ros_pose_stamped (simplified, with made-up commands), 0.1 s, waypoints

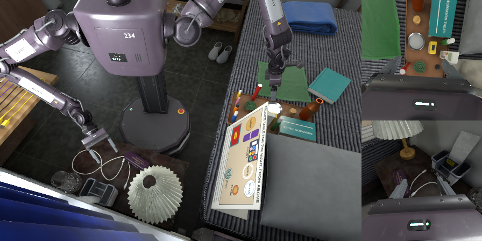R 397 -135 124, 65 55 -53, 65 -76 1, 79. L 66 655 253, 7 28 -96, 97 -26 0, 110. Base. Camera 697 243 973, -51 -4 -86, -5 100 -1
right_pose: {position: {x: 0.3968, y: -0.1350, z: 0.1239}, orientation: {x: -0.819, y: -0.305, z: -0.457, w: 0.163}}
right_gripper: {position: 0.0793}
left_pose: {position: {x: 0.0665, y: 0.6547, z: 0.2528}, orientation: {x: -0.785, y: -0.602, z: -0.116, w: 0.091}}
left_gripper: {position: 0.1100}
base: {forward: 0.0000, left: 0.0000, turn_left: 0.000}

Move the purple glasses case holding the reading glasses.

right_pose: {position: {x: 0.3647, y: -0.0967, z: 0.0939}, orientation: {x: -0.791, y: -0.387, z: -0.428, w: 0.205}}
left_pose: {position: {x: 0.0662, y: 0.6546, z: 0.2530}, orientation: {x: -0.785, y: -0.602, z: -0.119, w: 0.091}}
base: {forward: 0.0000, left: 0.0001, turn_left: 0.000}
